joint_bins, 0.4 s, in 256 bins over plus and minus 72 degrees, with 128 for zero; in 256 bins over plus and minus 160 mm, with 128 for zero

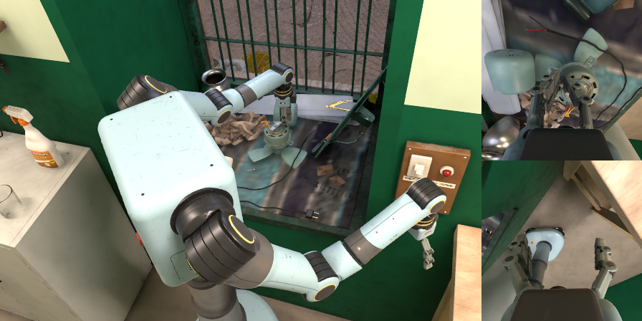R joints 30 0 86 0 -115 0, 516 -241 248, 0 0 -100, 0 -100 0, 104. L joints 38 25 44 20 -84 -52, 533 486 136, 1 0 -100, -57 -82 0, 10. Torso joints 553. Camera -49 -677 1342, 21 65 -73, 90 -43 -12

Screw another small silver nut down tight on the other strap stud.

128 128 128 128 128 128 255 130 128 125 127 129 192 39 128
